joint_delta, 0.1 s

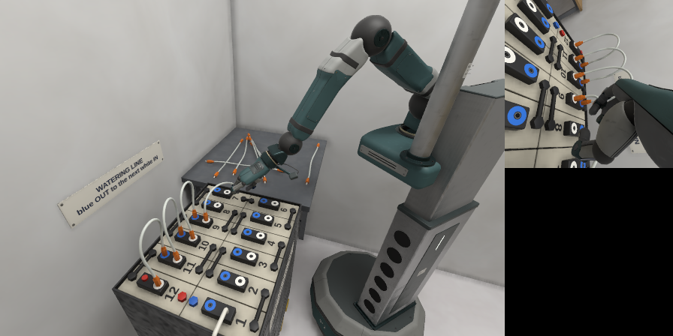R joints -77 48 104 -24 -32, 205 623 961, 38 25 -89, -22 96 17, 15, tips 17 26 106, 17 69 107, 6 44 75. Torso joints 744. Base. Camera -408 858 1479, 77 -35 -54, -42 -91 -1

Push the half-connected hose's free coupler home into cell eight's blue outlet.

R524464550506577500t500500501i500500500m500500500 B500500500
